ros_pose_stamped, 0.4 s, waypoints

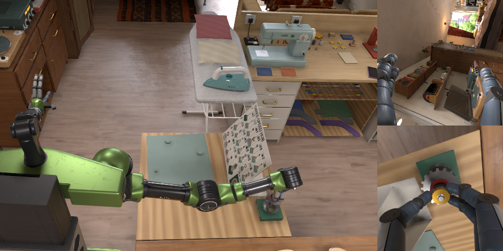R 253 -910 898, -1 0 -100, -99 12 1, 22, tips 0 -20 145, 12 18 146, -12 19 147. L 642 219 1121, 95 0 32, 32 0 -95, 126, tips 0 75 145, 12 -74 147, -12 -74 147. Base. Camera -622 -440 2203, 70 -3 -71, 3 -100 7
right_pose: {position: {x: 0.2526, y: -0.9104, z: 0.8982}, orientation: {x: 0.665, y: -0.747, z: -0.003, w: 0.005}}
right_gripper: {position: 0.0216}
right_thumb: {thumb_x: 0.0000, thumb_y: -0.0203, thumb_z: 0.1451}
right_index: {index_x: 0.0115, index_y: 0.0179, index_z: 0.1463}
right_middle: {middle_x: -0.0115, middle_y: 0.0188, middle_z: 0.1468}
left_pose: {position: {x: 0.6422, y: 0.2194, z: 1.1208}, orientation: {x: -0.412, y: 0.413, z: -0.575, w: 0.574}}
left_gripper: {position: 0.1261}
left_thumb: {thumb_x: 0.0000, thumb_y: 0.0752, thumb_z: 0.1454}
left_index: {index_x: 0.0115, index_y: -0.0741, index_z: 0.1465}
left_middle: {middle_x: -0.0115, middle_y: -0.0741, middle_z: 0.1465}
base: {forward: 0.0000, left: 0.0000, turn_left: 0.000}

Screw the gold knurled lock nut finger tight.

right_pose: {position: {x: 0.2536, y: -0.9094, z: 0.8994}, orientation: {x: 0.753, y: -0.658, z: 0.003, w: 0.001}}
right_gripper: {position: 0.0040}
right_thumb: {thumb_x: 0.0000, thumb_y: -0.0140, thumb_z: 0.1433}
right_index: {index_x: 0.0115, index_y: 0.0138, index_z: 0.1456}
right_middle: {middle_x: -0.0115, middle_y: 0.0136, middle_z: 0.1451}
left_pose: {position: {x: 0.6424, y: 0.2198, z: 1.1207}, orientation: {x: -0.412, y: 0.412, z: -0.575, w: 0.574}}
base: {forward: -0.0001, left: -0.0002, turn_left: 0.000}
